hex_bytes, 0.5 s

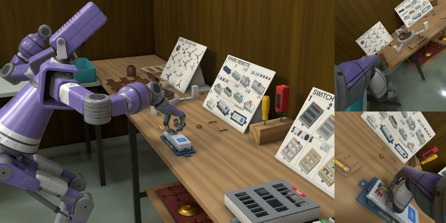R 20 661 1575, 6 98 -17, 92 1 38, 1, tips 18 34 107, 20 54 107, 6 45 63, -11 43 55. L -568 493 2209, 0 100 0, -96 0 -28, 8, tips 18 -30 106, 18 -64 108, 6 -43 74, -10 -41 66. Base. Camera 696, -1 34 94, 100 3 0

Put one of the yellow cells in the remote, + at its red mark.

81E80384D7F69E27EDFFF800800800800800800800800800800800800800800800800800800EA6800800800800800800800800800800800800800800800
